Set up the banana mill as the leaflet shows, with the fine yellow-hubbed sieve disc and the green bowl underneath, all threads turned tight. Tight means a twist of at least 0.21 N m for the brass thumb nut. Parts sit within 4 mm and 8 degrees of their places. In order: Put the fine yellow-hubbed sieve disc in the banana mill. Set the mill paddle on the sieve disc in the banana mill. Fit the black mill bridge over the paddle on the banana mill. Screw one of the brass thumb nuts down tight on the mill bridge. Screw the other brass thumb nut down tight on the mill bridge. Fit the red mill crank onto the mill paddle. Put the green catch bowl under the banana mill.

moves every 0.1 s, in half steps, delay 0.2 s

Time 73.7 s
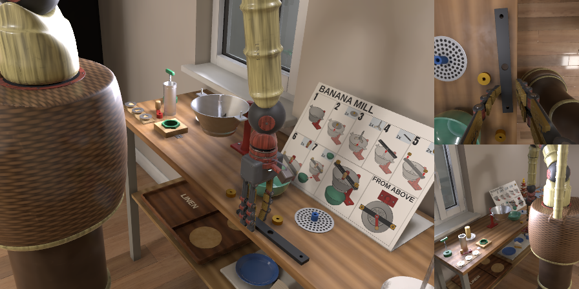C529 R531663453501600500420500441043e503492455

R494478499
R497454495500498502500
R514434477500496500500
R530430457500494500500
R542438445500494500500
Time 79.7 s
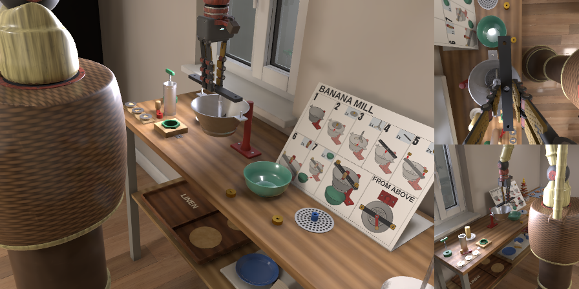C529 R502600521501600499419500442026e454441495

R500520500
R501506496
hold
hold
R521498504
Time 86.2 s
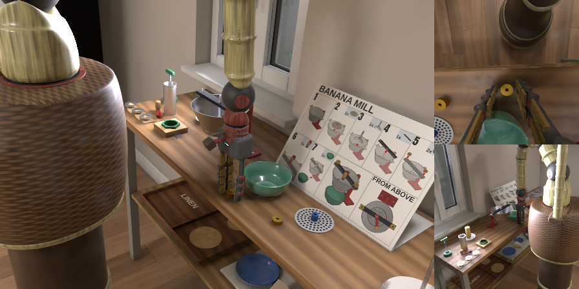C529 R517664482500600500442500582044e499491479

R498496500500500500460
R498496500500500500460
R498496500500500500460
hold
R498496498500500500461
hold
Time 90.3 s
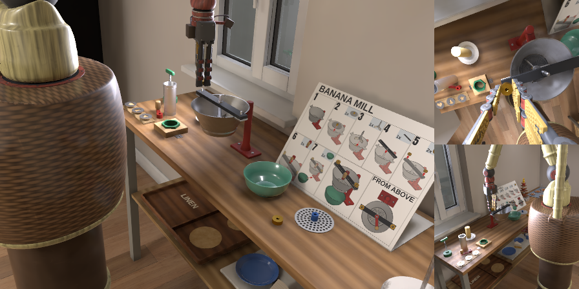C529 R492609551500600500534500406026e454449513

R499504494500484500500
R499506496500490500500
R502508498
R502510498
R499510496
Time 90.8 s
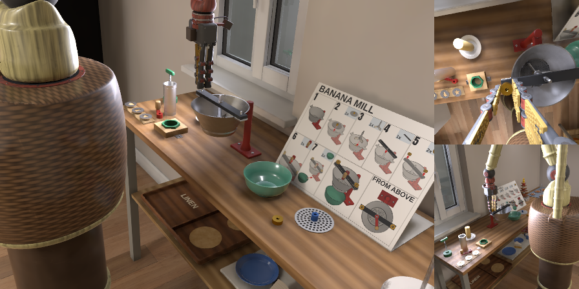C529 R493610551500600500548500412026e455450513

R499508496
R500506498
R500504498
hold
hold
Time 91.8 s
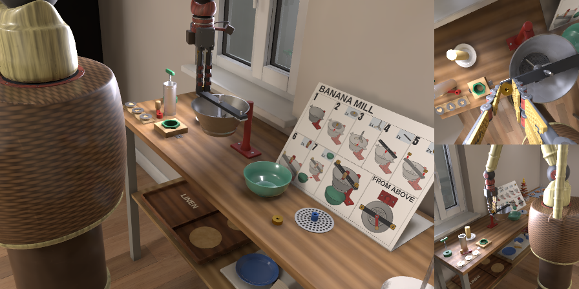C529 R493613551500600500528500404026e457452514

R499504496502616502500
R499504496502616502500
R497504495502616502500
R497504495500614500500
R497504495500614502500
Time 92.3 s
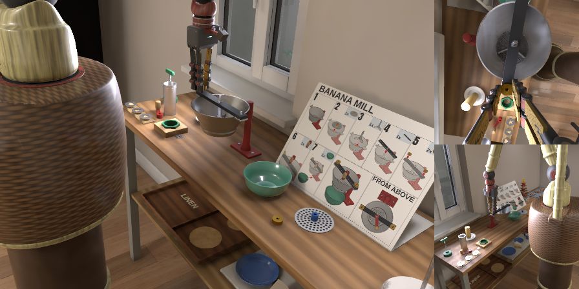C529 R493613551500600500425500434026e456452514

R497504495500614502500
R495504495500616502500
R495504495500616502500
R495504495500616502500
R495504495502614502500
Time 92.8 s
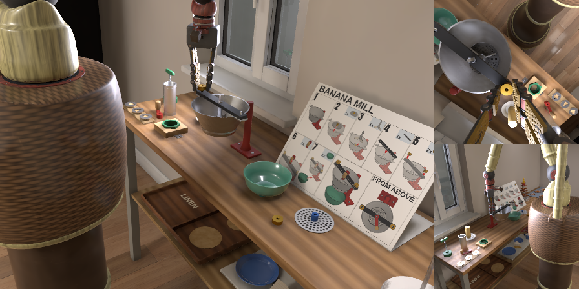C529 R493613551500600500405500532026e456452514

R493504495502614502500
R493504497500616502500
R493504497500616502500
R493504497500614502500
R493504497500614502500
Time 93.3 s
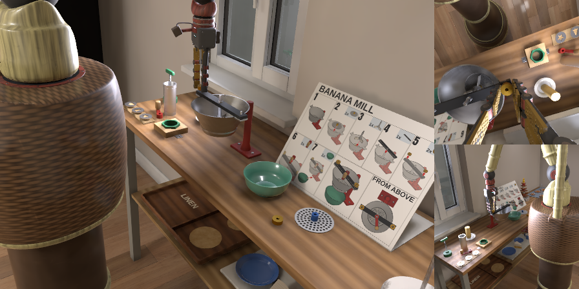C529 R494613551501600500469500595026e456452514

R494502499502616502500
R494502499502616502500
R494502499502614502500
R496502499502614502511
R496502499502616502500
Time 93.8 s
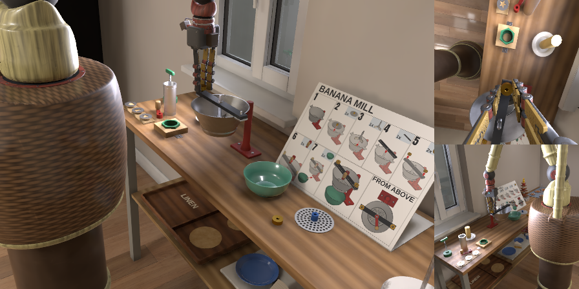C529 R493613551501600500574500567026e456452514

R496502501500608502500
R496502501500568502500
R496502501502526502500
hold
R499496496
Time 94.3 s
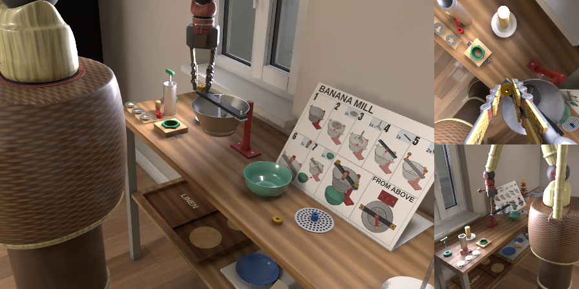C529 R493614551500600499599500483029e456452515

hold
hold
hold
hold
hold
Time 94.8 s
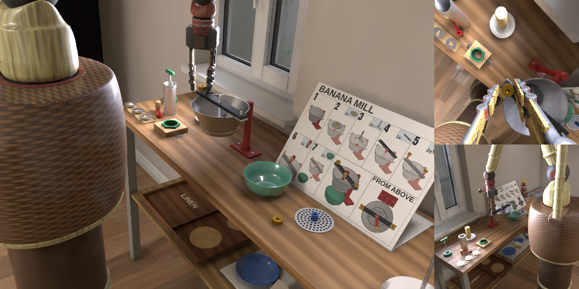C529 R493614551500600500598500481037e456452514

hold
R501496494
hold
R501498496
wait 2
R499496496500454500500
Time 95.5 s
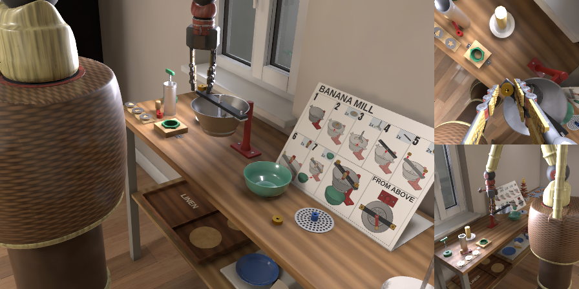C529 R493614551500600500598500481037e456452514

R499494496500408500500
R499494496500388498500
R499496496500388498500
R500496498500388500500
R502494498500386500500
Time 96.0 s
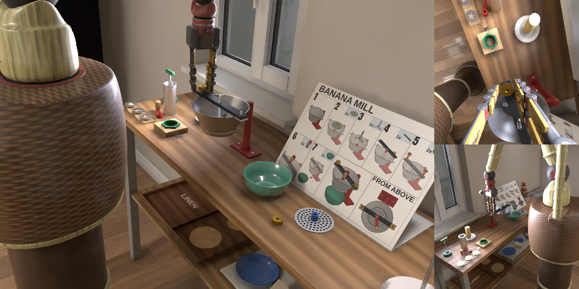C529 R493614551500600500590500543037e456452514

R501496496500386500500
R499496496500386498500
R500496498500388498500
R500496498500388500500
R499496496500386500500
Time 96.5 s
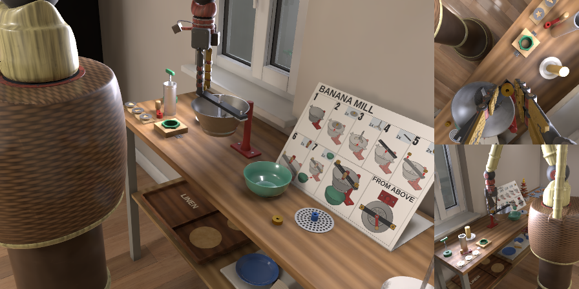C529 R493613551500600500508500600037e456452514

R499498496500386498500
R499498496500388498500
R500496498500388500500
R500496498500386500500
R500496498500386498500
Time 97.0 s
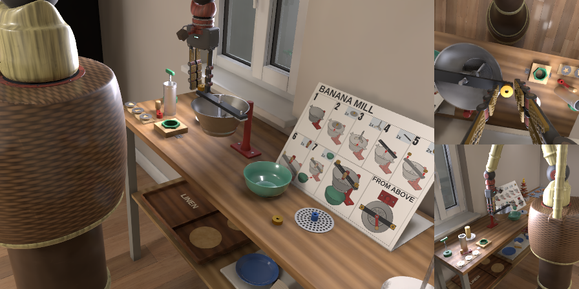C529 R493613551500600500419500558037e456452513

R499498496500386498500
R499498496500388500500
R499498496500388500500
R502496498500386498500
R500496498500386498500
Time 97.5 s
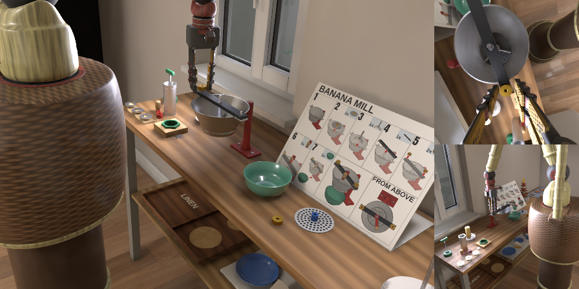C529 R493613551500600500409500459037e456452513

R499498496500386500500
R499498496500388500500
R500498498500388498463
R500496498500386498500
R499496496500394500500
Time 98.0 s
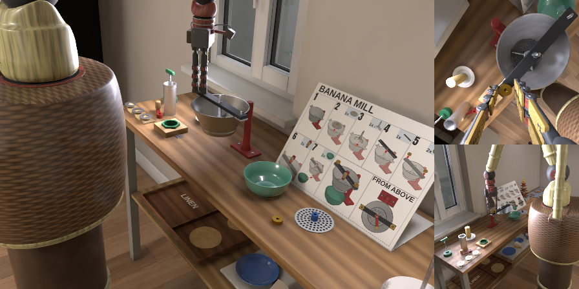C529 R493613551500600500489500401037e456452513

R499496496500434500500
R502496498502482500500
R502496498502542500500
R501496496500588500500
R501496496500610502500
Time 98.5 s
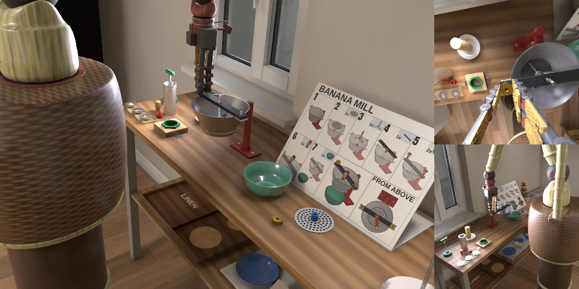C529 R493613551500600501544501410027e455452513

R501496496500616502500
R501496494500616500500
R501496494500616500500
R500496492500616500500
R500496492500616502500
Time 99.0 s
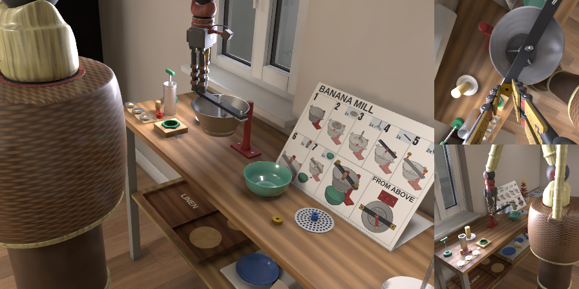C529 R493613551500600500449500414026e455452513

R500496492500616502500
R498496490500616500500
R498496490498616500500
R498496490498616502500
R496496491500616502500
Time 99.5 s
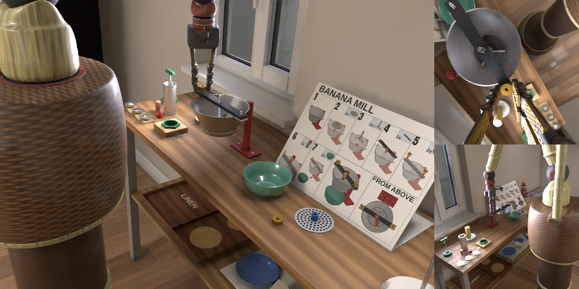C529 R493613551501600501400501501026e455452513

R496496491500614502500
R496496491500614502500
R494496493499616504500
R494496493501616504500
R494496493501616504500
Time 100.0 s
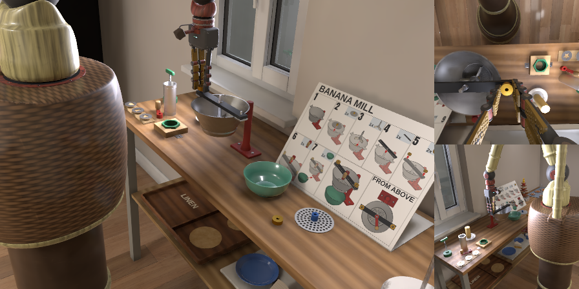C529 R494613551501600500450500587026e455452513

R495496495500616502500
R495494495500616502500
R495494495502616502500
R495494497502616502500
R495494497502616502500
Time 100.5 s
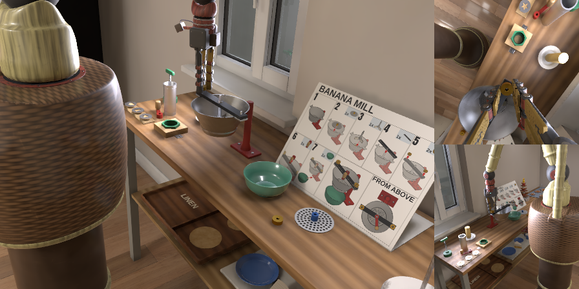C529 R494613551500600500550500587026e455453513

R495494497502616502511
R498494498502614502500
R498494498500608502500
R498494498500570502500
hold
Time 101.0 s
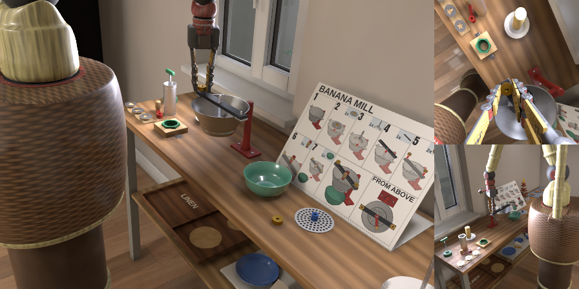C529 R493613550500600500600500502026e455453513

R499494496502504500500
hold
hold
hold
R500498498500454500500
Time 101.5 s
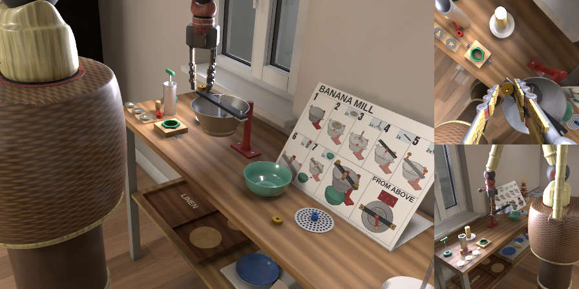C529 R493613551500600500598500481037e455452513

R500498498500408500500
R500498498500388498500
R499496496500386498500
R499496496500386500500
R499496496500388500500
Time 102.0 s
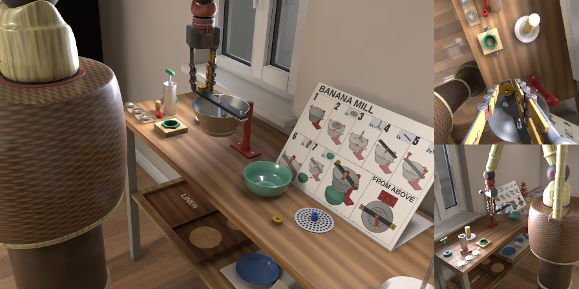C529 R493613551500600500594500533037e455453513

R502498498500388498500
R502498498500386498500
R500498498500386500500
R499496496500386500500
R499496496500388500500
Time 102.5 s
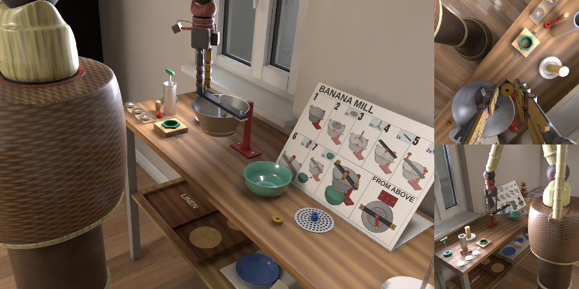C529 R493613551500600500509500600037e455453513

R499496496500388498500
R500498498500386498500
R500498498500386498500
R502496498500388500500
R502496498500388500500
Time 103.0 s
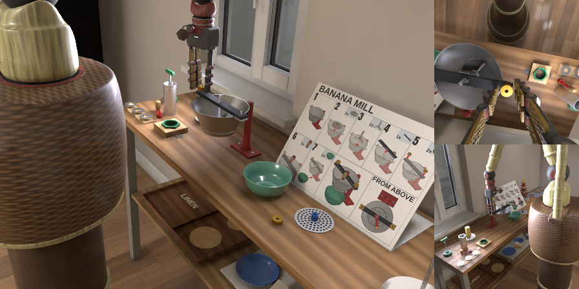C529 R493613551500600500418500558037e455453513

R499496496500386500500
R499498496500386498500
R500496498500386498500
R500498498500386498500
R500498498500388500500
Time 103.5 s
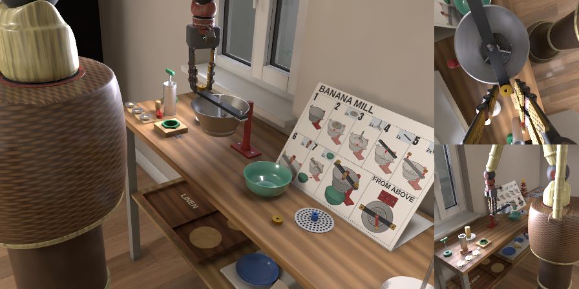C529 R493613551500600500409500459037e455453512

R499498496500388500500
R501496496500386500500
R499496496500386498463
R500496498500388498500
R499496496500394500500
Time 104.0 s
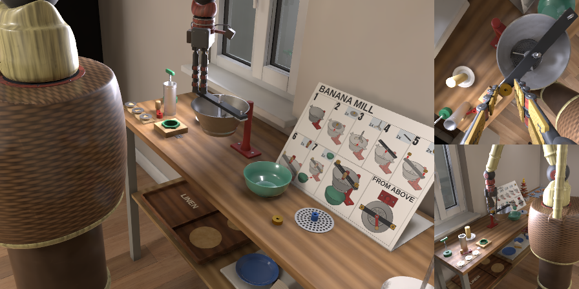C529 R493613551500600500490500401037e455453512

R500496498500432500500
R500498498500482500500
R499498496502542500500
R499498496502590502500
R499496496500610502500
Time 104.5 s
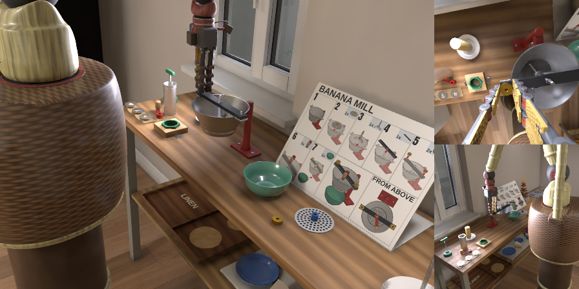C529 R493613551500600500544500410027e455453512

R499496494500614502500
R499496494500614500500
R499496494500614500500
R499496494500614502500
R499496494500614502500
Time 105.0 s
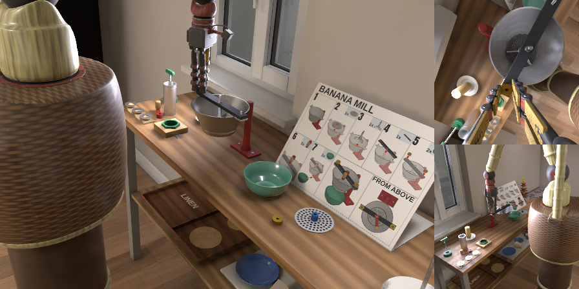C529 R493613551500600501448501414026e454453512

R498496492500614502500
R498496492500614502500
R498496492500614502500
R496496493500614502500
R496496493500614502500
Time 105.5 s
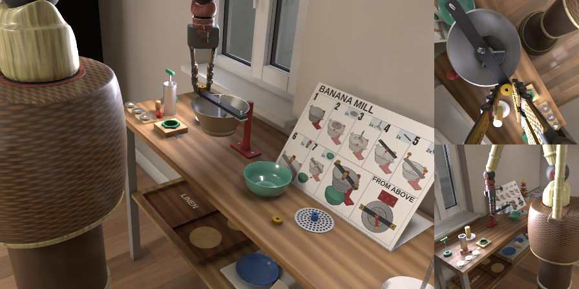C529 R493613551501600501400501501026e454453512

R496496493501614504500
R496496493501614504500
R497496495501614504500
R497496495500614502500
R497496495500614502500
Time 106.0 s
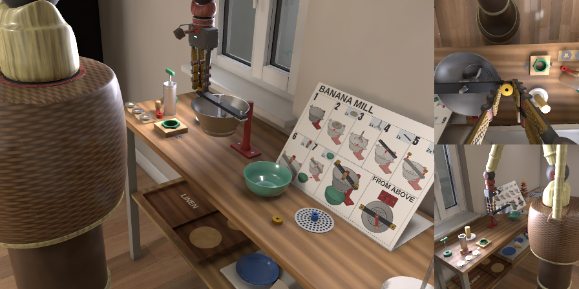C529 R493613551501600500451500587026e454453512

R497496495500614502500
R497496495502614502500
R497496495502614502500
R497496495502614502500
R497496496502614502500
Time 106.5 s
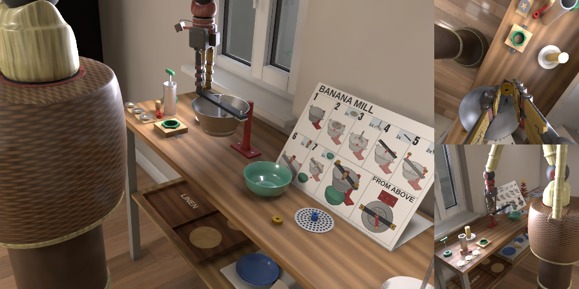C529 R493613551501600499550500586026e454453512

R497494496502614502511
R497494496502614502500
R497494496502606502500
R497494496500568502500
hold
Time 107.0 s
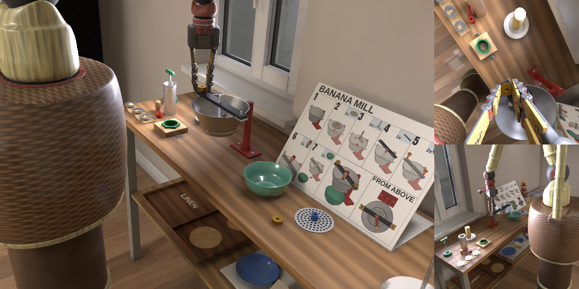C529 R493613551500600500599500511026e454453512

R500494498500504500500
hold
hold
hold
R501498496500454500500
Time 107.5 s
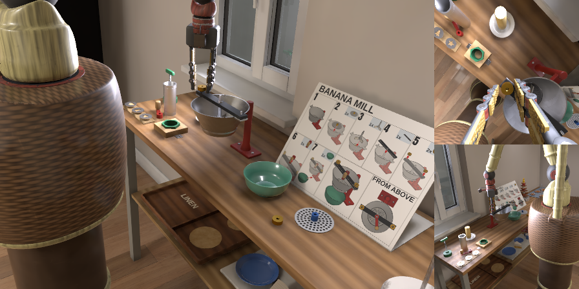C529 R493613551500600500598500481037e454453512

R499498496500408500500
R499496496500388500500
R500496498500386500500
R500496498502386500500
R499498496500386500500
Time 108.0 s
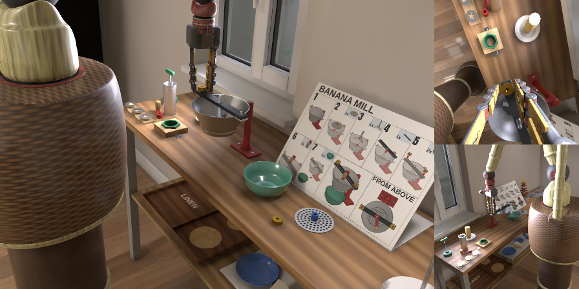C529 R493613551500600500590501543037e454453512

R501496496500388498500
R500496498500388498500
R500496498500386500500
R499498496500386500500
R501498496500388500500
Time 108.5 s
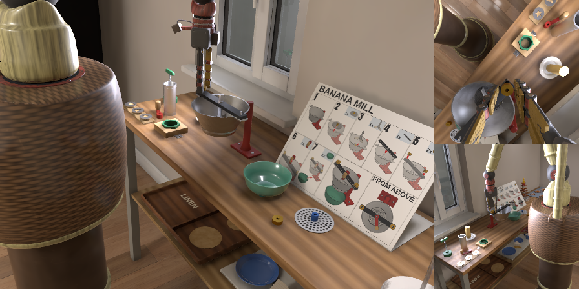C529 R493613551500600500519500598037e454453512

R499498496500388500500
R500496498500386498500
R500496498500386498500
R500496498500386500500
R499498496500388500500
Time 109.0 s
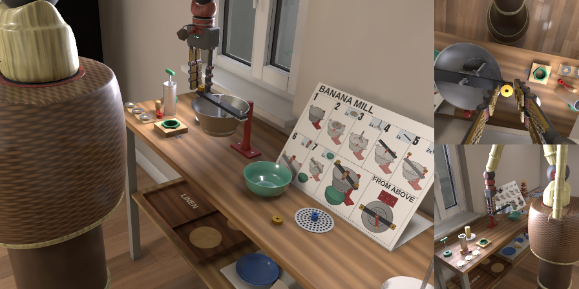C529 R493613551500600500425500566037e454453512

R499498496500388500500
R499496496500386498500
R500496498500386498500
R500498498500386500500
R499498496500388500500
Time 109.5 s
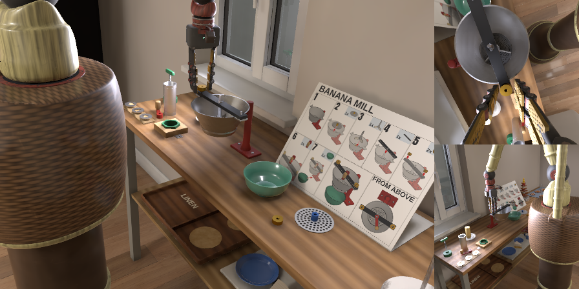C529 R493613551500600500409500459037e454453512

R501496496500388500500
R499496496500386500500
R500498498500386500463
R500498498500386498500
R500496498502394498500
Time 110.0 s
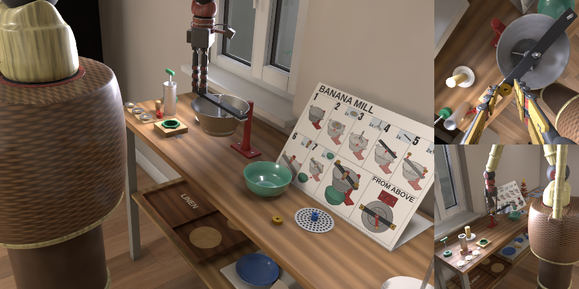C529 R493613551499600500489500401037e454453512

R499496496502434500500
R499496496500484500500
R499498496500542500500
R501498496500586502500
R501498496500608502500
